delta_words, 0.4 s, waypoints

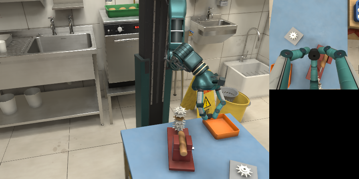R 255 497 659, 5 87 -49, -97 16 19, 25, tips 0 -21 152, 18 10 152, -18 10 152. Base. Camera 1591, -1 50 86, 100 2 0

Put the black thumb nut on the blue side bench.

R right 1 up 2 away 2 tipaway 0 close 15t500510496i485495494m514498494 B543500498
